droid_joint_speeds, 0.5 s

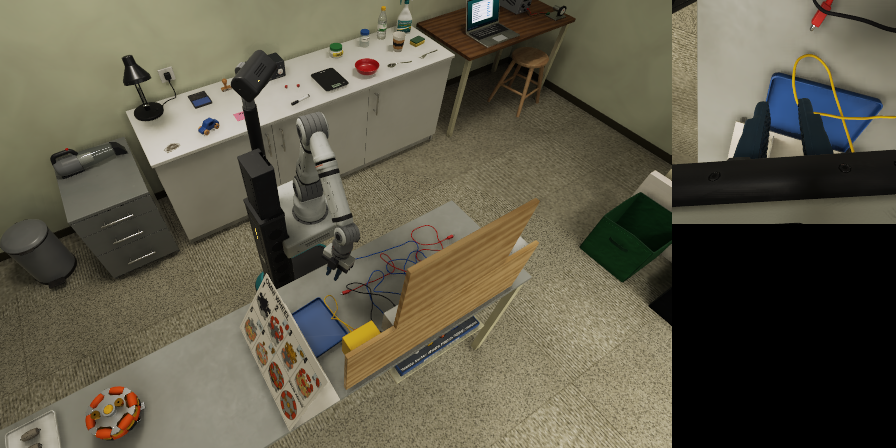R joints 100 11 122 -20 48 71, -66 -399 158, -26 2 -97, 38 -92 -12, 25. Torso joints 420. Base. Camera -477 -1093 1481, 33 53 -78, 85 -53 -1

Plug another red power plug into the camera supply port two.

[-0.39, 0.24, 0.12, -0.70, 0.14, 1.84, 0.78, 0.000, 0.000, 0.000, 0.000]
